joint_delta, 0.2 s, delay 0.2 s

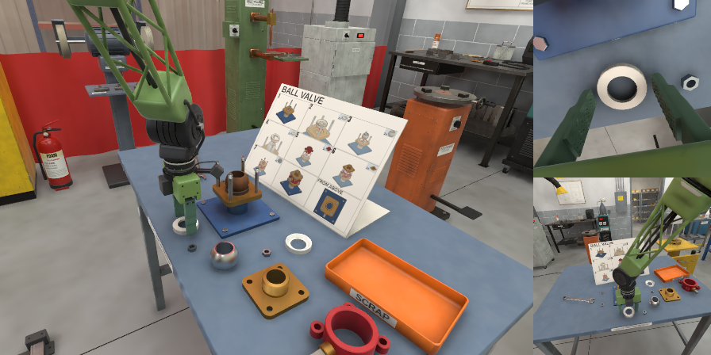R joints -17 46 101 0 33 47, 840 239 16, 0 0 -100, -50 -86 0, 70. Torso joints 588. Base. Camera 394 -186 466, 79 39 -48, 46 -89 5

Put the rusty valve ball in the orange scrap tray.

R505456474500570495503 B500500500
